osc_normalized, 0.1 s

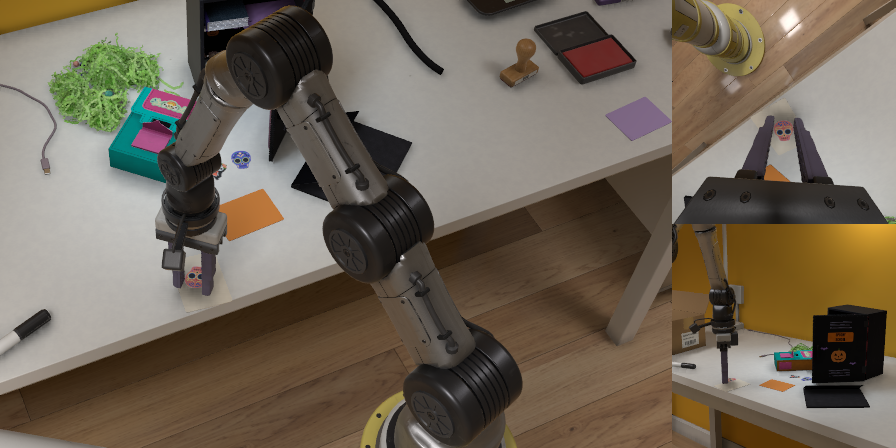R 396 130 25, 0 0 -100, 67 74 0, 28. Camera -418 440 1238, 53 -34 -78, -45 -89 8

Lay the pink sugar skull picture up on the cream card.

[0.001, -0.006, 0.001, 0.004, 0.000, -0.008, 0.36]
